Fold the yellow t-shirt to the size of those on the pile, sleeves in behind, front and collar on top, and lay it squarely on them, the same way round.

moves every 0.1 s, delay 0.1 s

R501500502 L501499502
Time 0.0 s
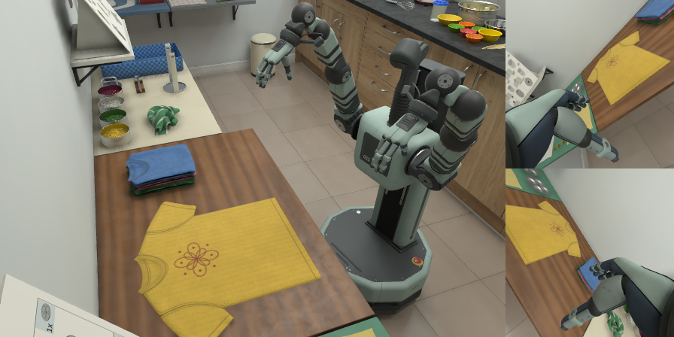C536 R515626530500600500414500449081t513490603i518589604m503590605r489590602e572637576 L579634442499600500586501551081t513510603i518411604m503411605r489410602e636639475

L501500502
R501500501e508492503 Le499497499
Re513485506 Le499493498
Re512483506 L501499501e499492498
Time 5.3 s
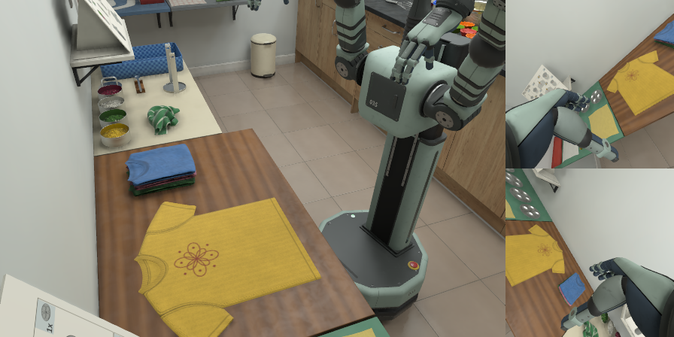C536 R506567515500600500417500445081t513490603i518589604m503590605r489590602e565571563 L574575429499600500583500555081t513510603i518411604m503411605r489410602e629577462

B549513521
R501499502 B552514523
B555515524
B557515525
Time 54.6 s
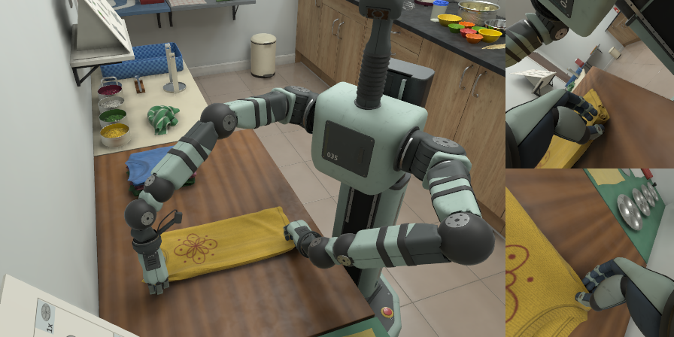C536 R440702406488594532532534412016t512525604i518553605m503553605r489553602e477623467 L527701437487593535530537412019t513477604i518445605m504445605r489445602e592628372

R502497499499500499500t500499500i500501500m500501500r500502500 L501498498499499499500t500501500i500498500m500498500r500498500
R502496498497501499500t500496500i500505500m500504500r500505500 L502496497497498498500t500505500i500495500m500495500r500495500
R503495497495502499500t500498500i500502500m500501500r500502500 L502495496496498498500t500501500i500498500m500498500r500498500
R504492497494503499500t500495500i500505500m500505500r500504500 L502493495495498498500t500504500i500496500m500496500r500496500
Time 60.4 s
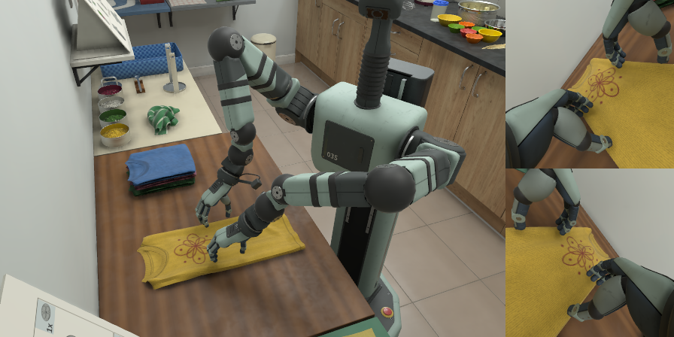C536 R472697455503600492415498447057t513504604i518574605m503574605r489575602e482585497 L481695423497600508599503510057t513496604i518426605m503426605r489425602e562615391

hold
hold
hold
R501499499
L502499500
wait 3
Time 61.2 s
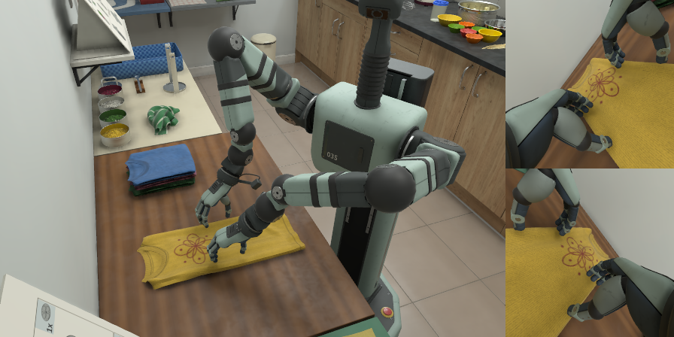C536 R471697454503600492415498447057t513504604i518574605m503574605r489575602e482585496 L481695423497600508599503510057t513496604i518426605m503426605r489425602e562615391

R501500500 L501500500
R501501500 L501501500
R501502500 L501503500
R501504500 L501505500
R501505500 L501506500
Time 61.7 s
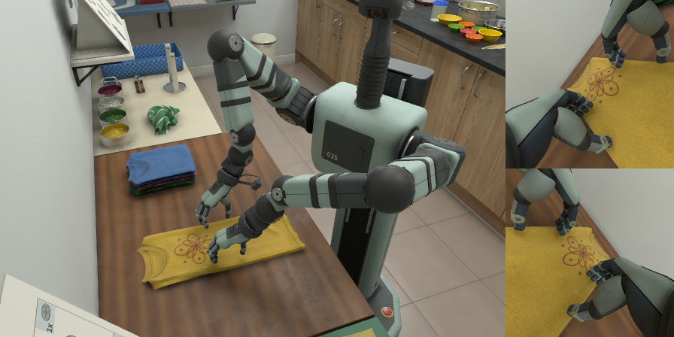C536 R471698454503600492415498447057t513504604i518574605m503574605r489575602e481586496 L481697423497600508599502510057t513496604i518426605m503426605r489425602e562616391

R501506500 L501507500
R501507500 L501507500500499500500
R501508500 L502508500e498509498
R501507500 L502508500500500499500e498510498
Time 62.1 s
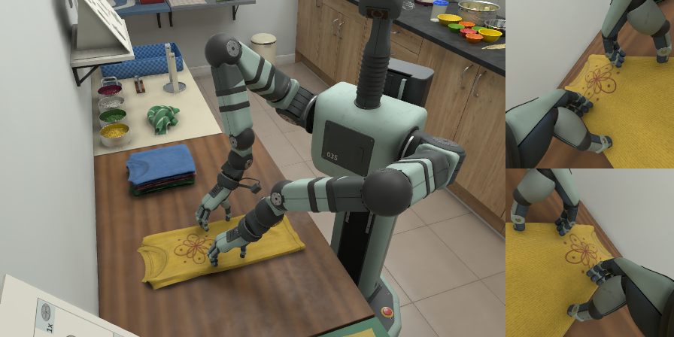C536 R471702454503600492415498447057t513504604i518574605m503574605r489575602e479589493 L481701423497600508599502511057t513496604i518426605m503426605r489425602e561618391

R501506500 L501507500
R501506500 L501506500
R501505500 L501505500
R501503500 L501504500
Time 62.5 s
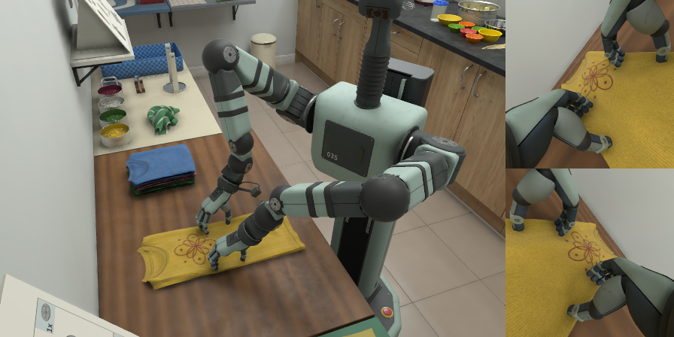C536 R471704454503600492415498447058t513504604i518574605m503574605r489575602e478591491 L481703423497600508599502511057t513496604i518426605m503426605r489425602e560621391

R501502500
R501502500500500499500m501501500 L501503500r501500500
hold
hold
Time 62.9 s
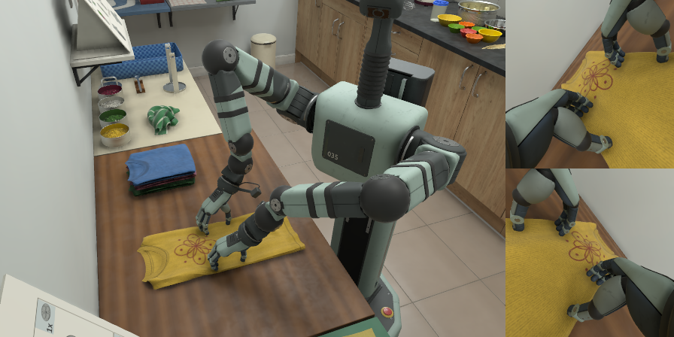C536 R471704454503600492415498447058t513504604i518574605m503574605r489575602e478592492 L481703423497600508599502511058t513496604i518426605m503426605r490425602e560621391

Rr500499500 Lm500499501
Rm500501500 L502503500
Rt500501500i500499500r500497500 Lt500497500i500502500m500500501r500503500
R501502500t500509500i500495500m500498500r500494500 Lt500488500i500507500m500503500r500506500
Rt501519499i500490500m500495500r500494500 Lt501479499i499512500m500506500r500506500
Rt501526497i500486499m500492500r500495500 Lt501477497i499513499m500508499r500506500
Rt502527495i500485498m500490499r500495500 Lt501482497i500511499m500509499r500507500
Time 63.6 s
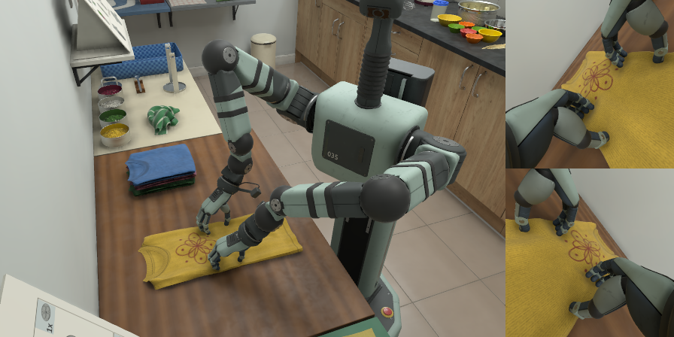C536 R471704454503600492415498447039t513517604i518566605m503571605r489569602e478592492 L481703423497600508599502511035t513481604i517436605m504430605r490431602e560621391

Rt501517496i500489498m500490499r500493500 Lt500492498m500508499r499509500
R502502501t500504499i500494499m500492500r500490500 Lt500500501m500507501r499509500
Rt499496502i500498501m500494501r500491500 Lt499504501i500501500r500508500
Rt499493503i500500501r500493500
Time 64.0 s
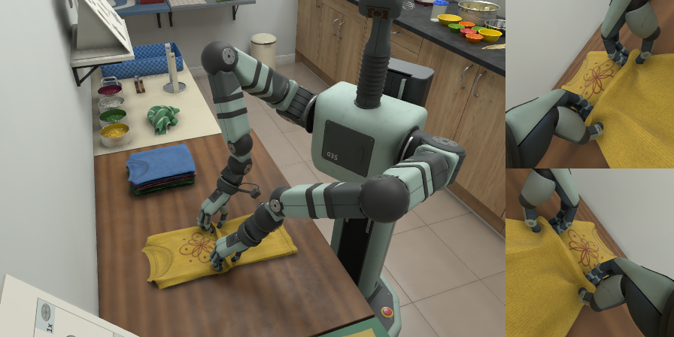C536 R471704454503600491415498447016t514530602i518556604m503561604r490559602e477592491 L481703423497600508599502511022t513475603i518442604m504438605r489441602e560621391

Rt499494502r500495500 Lt499503501m500502500r500504500
Rt499494502i500502501m500500501r500499500 Lt499504501i500498501m500501500r500500501
Rt499489502i500507501m500504501r500506500 Lt500509502i500494501m500497501r500494500
Rt499485502i500511501m500508501r500511500 Lt500512501i500491501m500493501r500489500
Rt500485501i500511500m500508501r500511500 Lt500512501i500491501r500489500
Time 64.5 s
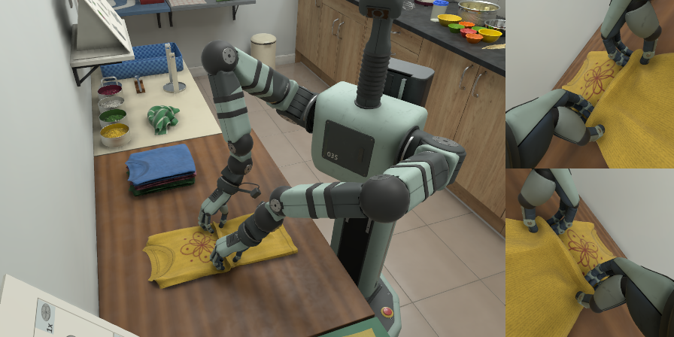C536 R471704454503600491415498447024t513523604i518559605m503561605r490559602e478592491 L481703423497600508599502511028t513479604i518439605m504438605r490441602e560621391

Rt500486500i500509500m500508501 Lt499511500i500493500m500493500r500491500
Rt500488500i500506500 L501503500t499509500i500495499m500495500r500493500
Rt499490500i500504500m500505501 Lt499507500m500496500
Rt499492500
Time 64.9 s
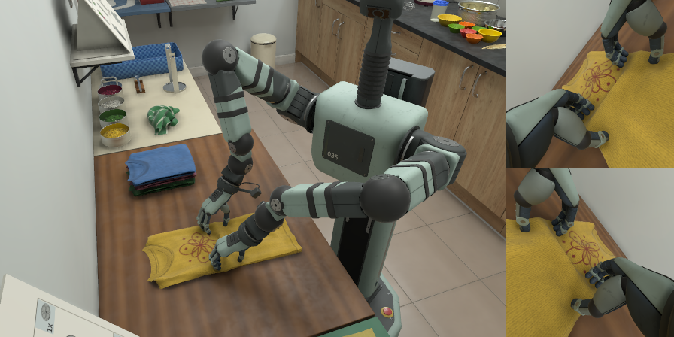C536 R471704454503600492415498447045t513511604i518569605m504567605r490568602e478592491 L481703423497600508599502511046t513490604i518431605m504431605r490430602e560621391

Rt499500500i500498500m500500501r500498500 Lt500499500i500503500m500502501r500502500
Rt500509500i500496500m500498500r500496500 Lt501489499i500505500m500502500r500506500
Rt501523496i500489499m500495499 Lt502475495i500513499m500506499r500506500
Rt503535490i499482497m500491498r500497500 Lt503463489i500519497m500510498r500505500
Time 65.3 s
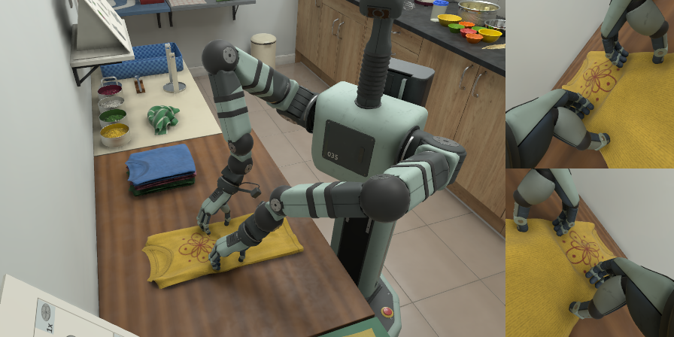C536 R471704454503600492415498447044t513511604i518568605m504567605r490566602e478592491 L481703423497600508599502511042t513487604i518433605m504432605r490433602e560621391

Rt503536487i499480496m500488498r500496500 Lt503467488i499520496m500512498r500505500
Rt502520493m500490499r500494500 Lt502482494i499513497m500510499r500507500
Rt500502501i500494499m500493500r500492500 Lt500498501i500506499m500507500r500509500
Rt499497503i500495499 Lt500502502i500505499m500503500r500507500
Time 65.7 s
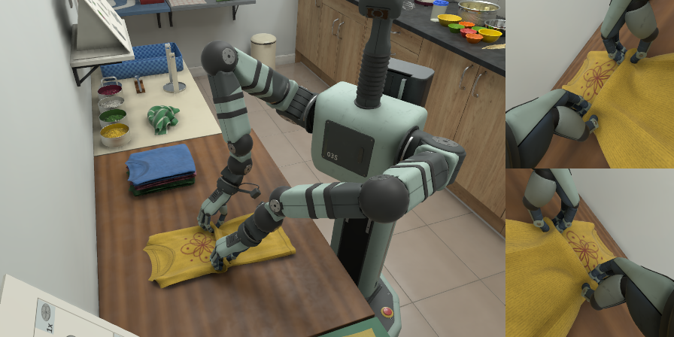C536 R471704454503600492415498447003t515540598i517555604m504557603r490559602e477592491 L481703423497600508599502511003t515460598i517445604m504443603r490440602e560621391

Rt499491504i500499500m500500501r500499500 Lt499509504i500501500m500499501r500502500
Rt498483505i501505501m500505501r500504500 Lt498517505i500495501m500495502r500497500
Rt498480505i501508502m500507502r500506500 Lt498520504i500492501m500494502r500495500
Rt498481504i501509502m500507502r500506500 Lt499518503i501492501m500493502r500495500
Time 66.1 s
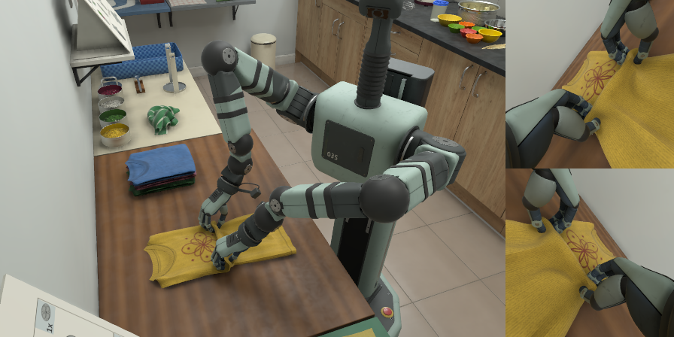C536 R471704454503600492415498447014t514530602i517556604m504557604r490558602e477592491 L481703423497600508599502511014t514471603i517444604m504443604r490442602e560621391

Rt499484502i500507501m500506502r500505500 Lt499514502i501493501m500494502r500495500
Rt499487501i500505500m499505501r500502500 Lt499511501i501495501m500495502
Ri500504500 Li500496501m499495502
Rt500492500r500499500
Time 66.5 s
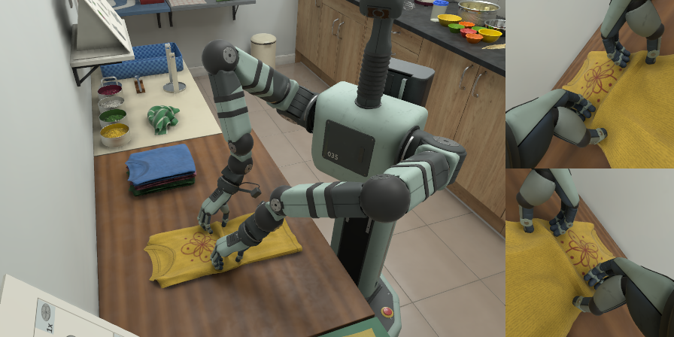C536 R471704454503600492415498447034t513516605i518563605m503562605r490563602e478592491 L481703423497600508599502511035t513485605i518437605m504439605r490436602e560621391

Ri500501500m500503501 Li500499500
Rt500501500i500497500m500499501r500497500 Lt500497500i500503500m500500501r500502500
Rt501511499i500494499m500498500r500495500 Lt501488498i500507498m500503499r500506500
Rt502526494i499486497m500494499 Lt502474493i499515497m500507498r500507500
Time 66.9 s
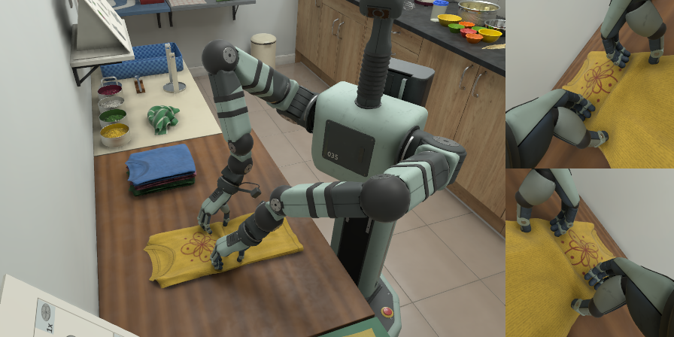C536 R471704454503600492415498447036t513514604i518563605m503562605r490562602e477592492 L481703423497600508599502511035t512486605i518437606m503439605r490437602e560621391

Rt504538485i499479494m500490497r500496500 Lt504463485i499521493m500511496r500506500
Rt504534485i499481494m500489497r500496500 Lt504468486i499519494m500511497r500505500
Rt502518491i500488496m500491498r500495500 Lt502483493m500508499r500506500
Rt501507498i500491498m500494500r500495500 Lt501492498i500509498m500505500r500506500
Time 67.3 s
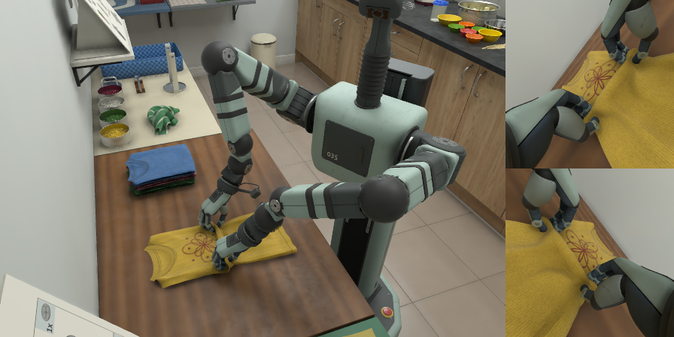C536 R471704454503600492415498447002t514539599i517552603m503554603r490556602e477592491 L481703423497600508599502511002t514463599i517448603m503447603r490444602e560621391

Rt500505499i500491498r500495500 Lt500494498i500508498r500506500
Rt500503499i500492498 Lt500497500i500507499m501504500r500505500
Rt500503500r500496500 Lt500499500i500506499r500505500
Rt500502500i500493499 Lt500499500i500505499
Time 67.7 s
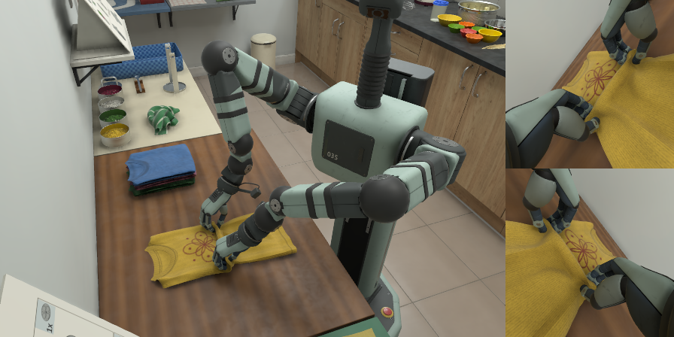C536 R471704454503600492415498447002t515537600i517552604m503552604r490551602e477592491 L481703423497600508599502511003t514465601i517449604m503449604r490449603e560621391

Rt500510496i500489497m501494499 Lt500493498i500508498m500504499r500504499
Rt501514494i500487496m501493499r500498500 Lt500491497m500504499
Rt502522488i500482492m501490497r500498500 Lt502481491i500514495m500507498
Rt502524486i499481491m500490496r500498500 Lt503475486i499519492m500510496r500502500
Rt502525485i498480491m500489495r500497500 Lt503474485i499520491
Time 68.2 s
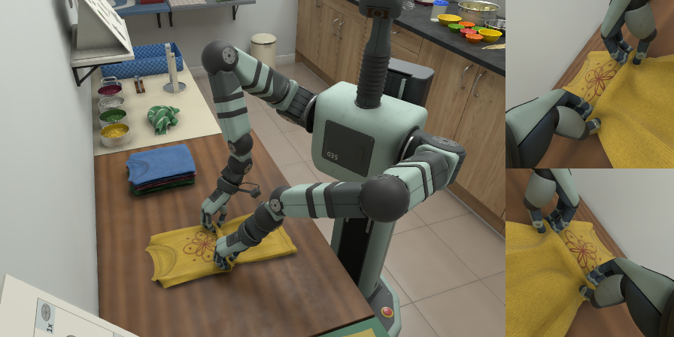C536 R471704454503600491415498447001t516537601i522550605m504551605r490548603e477592491 L481703423497600508599502511001t515464602i519450605m503451604r490453602e560621391

Lt502473484m501511495r500502500
Rt502525485i495480491 Lt502473483i495520490m501511495r500502500
Ri500478490m501489495 Li498521490r500502500
Rt504525484i502478490 Lt503473483r500502500
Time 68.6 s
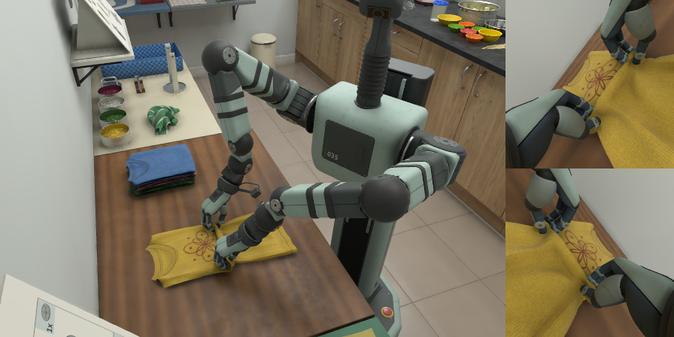C536 R471704454503600491415498447000t514538601i515552605m503550604r490546603e477592491 L481703423497600508599502511000t515464602i518450605m503452604r490455602e560621391

Rr500498499 Li498522490m501511495
Rm500488495
Lm501512495
Rr500499500 Lt503472483r500501500
Li499523489
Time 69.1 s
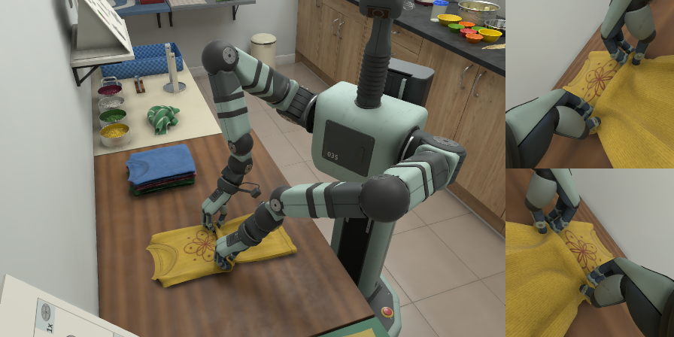C536 R471704454503600491415498447000t515538601i517552605m504550605r489545602e477592491 L481703423497600509599502511000t515464602i518450605m502453605r490457602e560621391

Ri500477490 Lr500501500
Lt503471482m502512495r500501500
hold
Rt503526484r500499500 Lr500501500
R501502501 Li498523489
R501501501m500488495 L502502500
R501500501 L502501499
R500499501i500477489r500499500 L501499499
R500496501t504527483r500498500e499499505 L500497499t503470482r500501500
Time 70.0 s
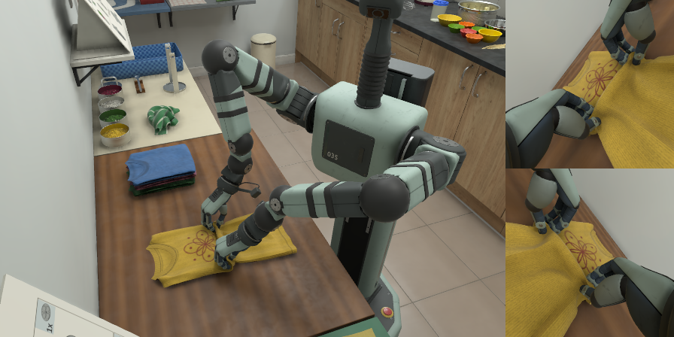C536 R471704454503600492415498447000t514538601i516551605m503549605r489545603e478591492 L481703423497600509599502511000t515464602i518451606m502453605r489458602e560621391

R499494501e500498506 L500495499m502512494
R499492500m501488494e501496506 L499492500i499524489
R499491499e502495507 L499490500t503470481i499524488
R499489499i497476489 L498489499i499525488r500501500
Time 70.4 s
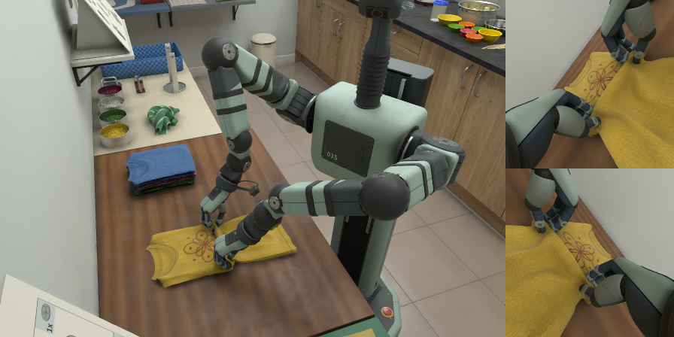C536 R470701454503600492415498447000t515538601i519551606m502549605r489543603e478589495 L480700423498600508599501511000t515464602i517450606m502454605r489459602e560619391

R498488499 L498489499m503512494
R498487499 L498487499
R498486499t503528483 L497486499t503469481
R497485499 L497485498
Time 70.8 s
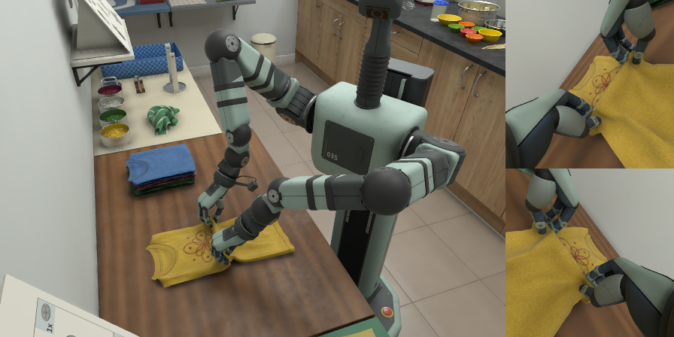C536 R469696453503600492415498447000t515538602i518551606m502548605r489543603e480585500 L479695422498600508599501511000t517464603i517451606m507454606r489460602e561616392

R497484499 L497483498
R497482499t503528482i498475488m502488494r500499500 L497482498
R497481499 L497481499
R496480499 L496480499
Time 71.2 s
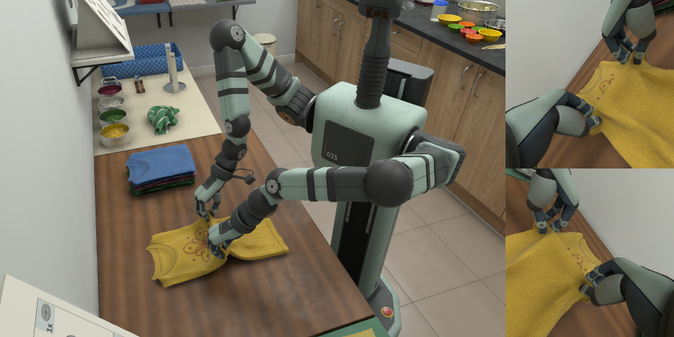C536 R467689453503600492415499447000t515538602i518552606m503549605r489543603e484581506 L477688421498600508599501511000t517464603i518451606m508453606r489460602e561612393

R496479498 L496480498
R496478498 L496479498
R496477498 L496477498
R496477498 L496476498
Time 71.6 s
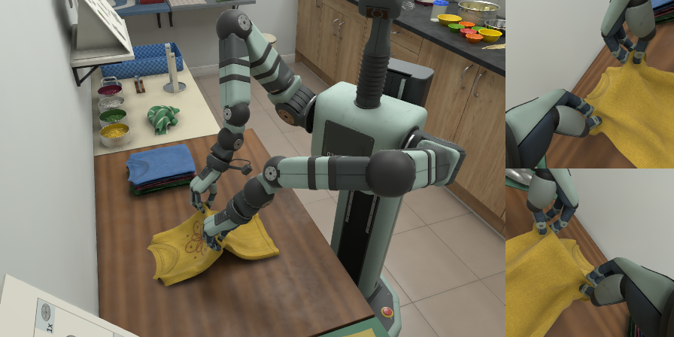C536 R465681452503600492415498447000t515538602i517551606m504549605r489542603e488577512 L475680421498600508599501511000t517464603i518451606m508453606r489460602e562607396

R496476498 L496476497
R496475498 L496476497e500494504
R496475498 L496476498
R496475498 L496475498m497513493
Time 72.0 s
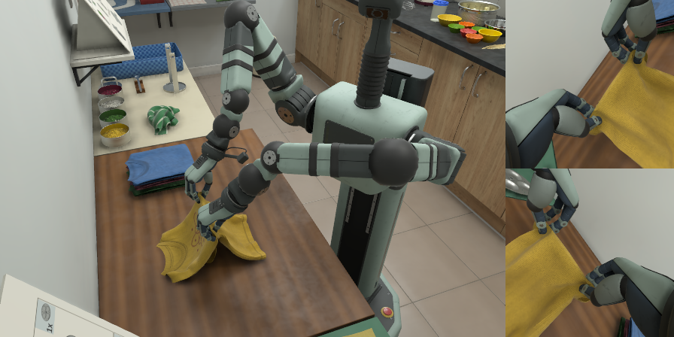C536 R463671451504600492415499447000t515538602i517551606m504549605r489542603e493574519 L473670420498600509599501511000t517464603i518451606m507453606r489460602e562603398

R496475499e507497512 L496474498
R496475499e501501514 L496475498
R496475498e491507516 L496476497
R496476498e486511515 L496475497
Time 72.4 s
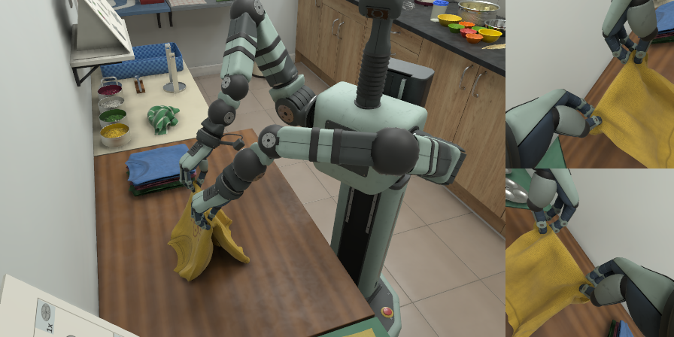C536 R460660450503600492415499447000t515538602i517551606m504549605r489542603e493574525 L470659419498600509599501511000t517464603i518451606m508453606r489460602e563599401

R497476498e488511513 L496476498
R497476499e491508509 L497477498
R498476499e494505506 L498477498
R498478498e496504503 L498477498
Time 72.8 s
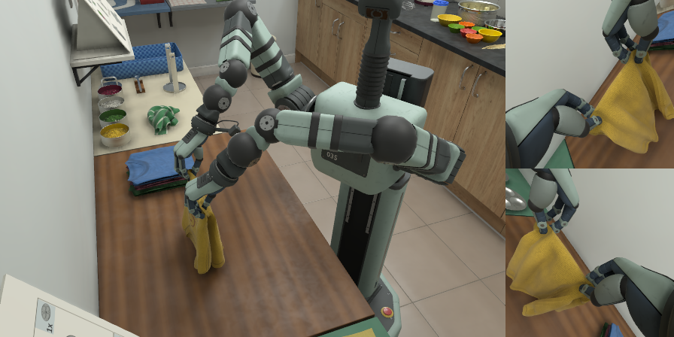C536 R458650449504600492415499447000t515538602i517552606m504548605r489542603e490578531 L468649418498600509599501511000t517464603i518451606m508453606r489460602e562595405

R498480498e497503501 L498479498
R498481498e498502500 L498481498
R498481499e498500500 L498482498
R498483499e499500499 L499483499
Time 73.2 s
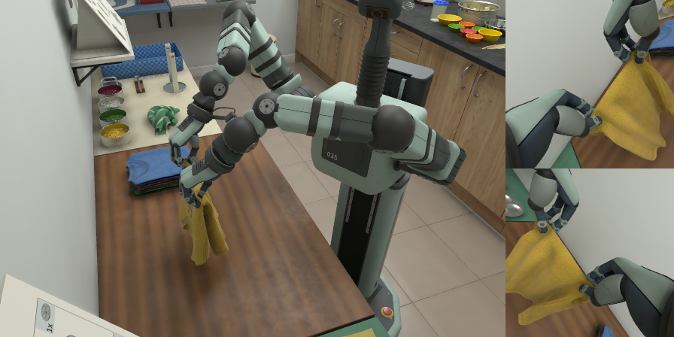C536 R457642448504600492415499447000t515538602i517551606m504548605r489542603e489579531 L467641417498600509599501510000t517464603i518451606m508453606r489460602e561593409

R499484499e500500499 L499484499
R500487499e500500498 L500487499
R500488499e500499498 L500488498
R500490499e499500498 L500490498
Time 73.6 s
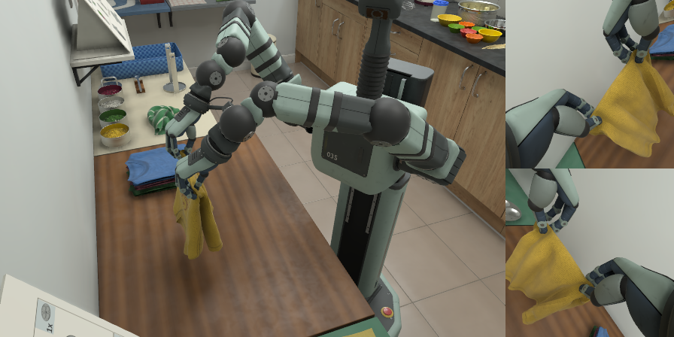C536 R455636448504600492415499447000t515538602i517551606m504548605r489542603e489578531 L466635416498600509599501510000t517464603i518451606m508453606r489460602e560591413

R500492500e497501498 L500493499
R500495500e495503499 L501495500
R501496500e495503498 L501496500
Re496502498
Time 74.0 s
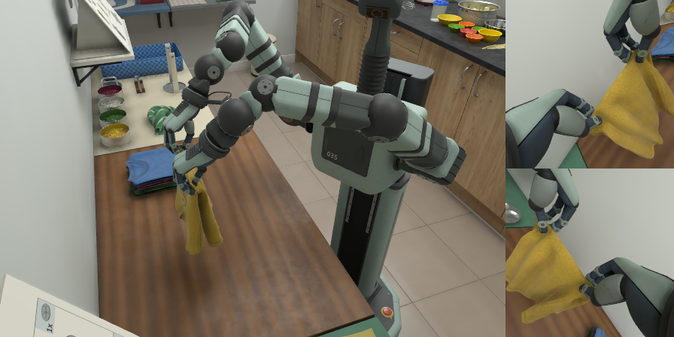C536 R455633448503600492415499447000t515538602i517552606m504548605r489542603e488579531 L465632416498600509599501510000t517464603i518451606m508453606r489460602e560591414

hold
hold
hold
hold
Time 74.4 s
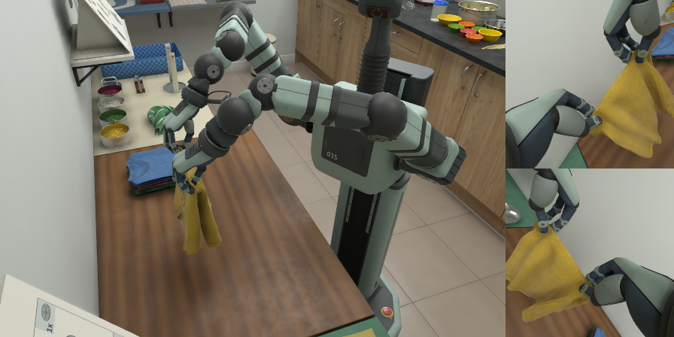C536 R455633448503600492415499447000t515538602i517552606m504548605r489542603e488579531 L465632416498600509599501510000t517464603i518451606m508453606r489460602e560591414

hold
hold
hold
hold
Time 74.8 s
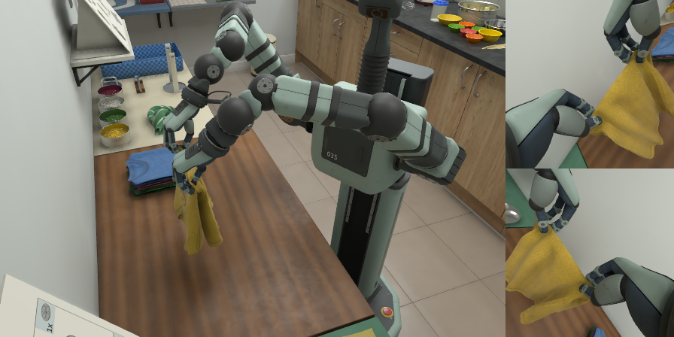C536 R455633448504600492415499447000t515538602i517552606m504548605r489542603e488579531 L465632416498600509599501510000t517464603i518451606m508453606r489460602e560591414

hold
hold
B499499498
B496492490
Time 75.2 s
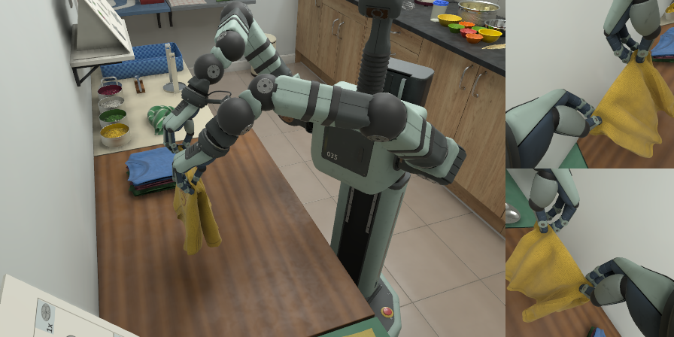C536 R455633448503600492415499447000t515538602i517552606m504548605r489542603e488579531 L465632416498600509599501510000t517464603i518451606m508453606r489460602e559591415

B492481477
B486470462
R497500508499500500500 B480460448
R498500507 B476452438
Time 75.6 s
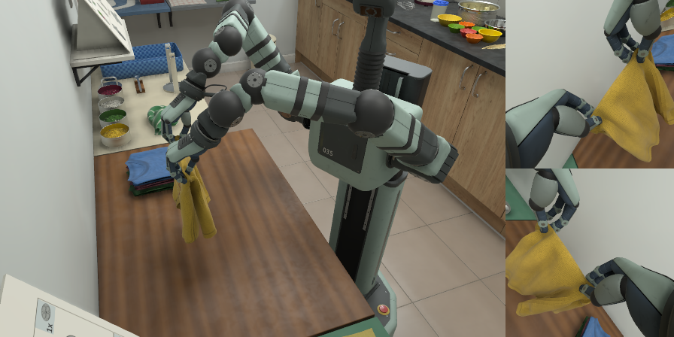C536 R448633467503600492411499454000t515538602i517552606m504549605r489542603e488579554 L456632434498600509600501502000t517464603i518451606m507453606r489460602e547591430

B473447432
B471445429
B471446429
B474449433
